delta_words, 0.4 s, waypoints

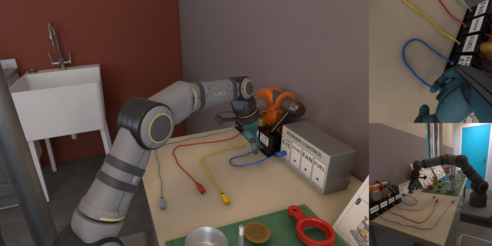R 191 440 706, 24 83 -51, 26 45 85, 15, tips 14 20 91, 14 59 92, 6 36 62. Base. Camera 509, -2 42 91, 100 6 0

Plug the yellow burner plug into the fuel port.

R left 57 up 4 near 37 cw 27 tipright 9 close 1t500500500m500501499 B500500500
